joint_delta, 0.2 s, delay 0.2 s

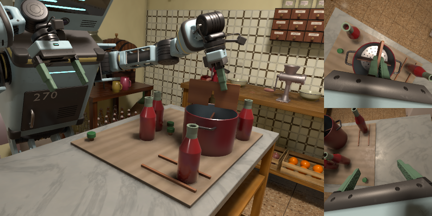R joints 140 40 -75 124 -94 89 65, 472 -109 241, 54 20 -82, 34 -94 0, 105. L joints 134 28 -77 52 -108 99 45, 704 319 231, 31 14 -94, 41 -91 0, 5. Torso joints 358. Base. Camera 1127 -397 393, -67 68 -30, 70 72 6

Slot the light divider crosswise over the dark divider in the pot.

L475518499535497483519495
